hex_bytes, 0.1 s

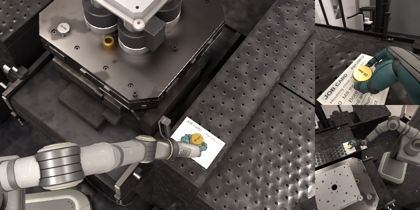R 170 1139 422, 36 70 62, 87 0 -50, 22, tips 13 14 104, 13 61 105, 5 38 53. Camera 1893, 4 90 43, 100 -4 0

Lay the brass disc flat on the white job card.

80D7FF7FE800800800B707FC7188337EB8D8832800800800
